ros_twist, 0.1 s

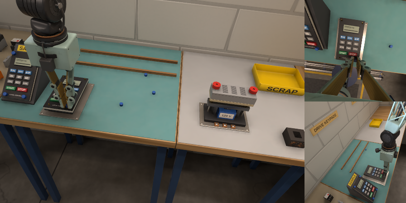R 521 -122 74, 0 0 -100, 0 -100 0, 12. Camera -35 -448 669, 71 5 -70, 13 -99 6

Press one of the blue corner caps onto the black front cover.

twist: {linear: {x: 0.000, y: -0.002, z: -0.041}, angular: {x: 0.00, y: 0.00, z: 0.00}}
gripper: {position: 0.000}
